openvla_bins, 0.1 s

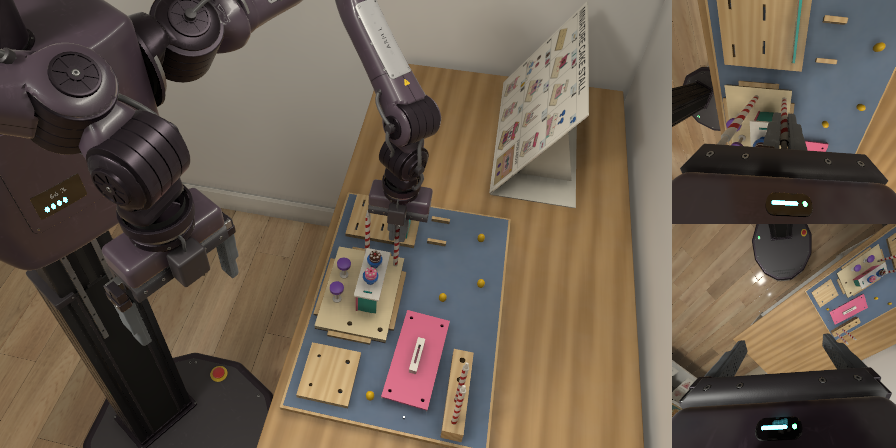R -164 81 716, 2 65 76, 70 -55 46, 110. L 120 19 1280, 2 65 76, 97 17 -17, 9. Base. Camera 1114, -2 -65 -76

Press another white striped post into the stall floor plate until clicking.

128 128 128 128 128 128 255 128 129 129 128 128 128 0 128 128 128
